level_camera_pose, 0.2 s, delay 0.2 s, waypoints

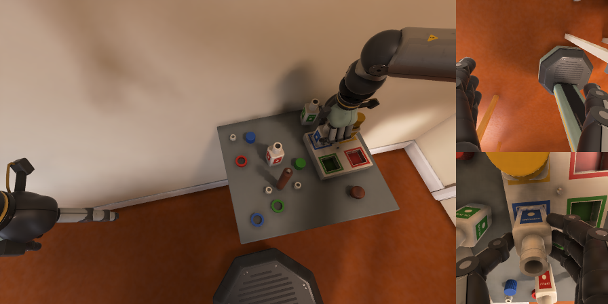R 271 607 340, 0 100 0, 23 0 -97, 40, tips 0 -28 145, 23 26 146, 0 29 147, -23 25 146. L -333 430 44, 0 100 0, 98 0 22, 126, tips 0 76 145, 23 -74 147, 0 -74 147, -23 -74 147. Base. Camera 707, -5 91 41, 100 6 0
R568652335500600500523500403040t500500500i500500500m500500500r500500500 L417607261500600500598500522126t500500500i500500500m500500500r500500500 B500500500

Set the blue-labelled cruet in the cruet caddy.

R568653335500600500522500402026t500508498i500497499m500492498r500498499
